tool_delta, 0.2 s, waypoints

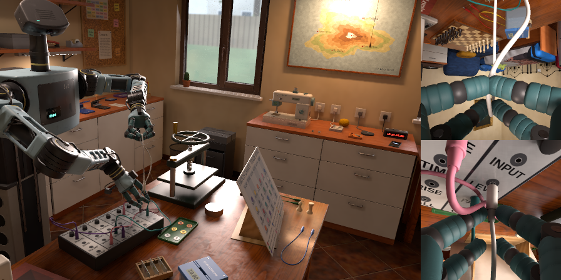R -225 644 1202, 64 77 2, -2 0 100, 6, tips 19 -11 131, 19 12 131, -19 9 131, -19 -13 131. L -232 394 1212, 24 50 -83, 96 0 28, 0, tips 19 4 110, 19 -6 110, -19 -6 129, -19 7 129. Base. Camera 1509, 2 30 95, 100 -6 0

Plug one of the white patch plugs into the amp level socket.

R499501501500500500499t500501500i500501500m500492500r500507500 L500499500499500500500t500486487i500521477m500504499r500496498 B500500500
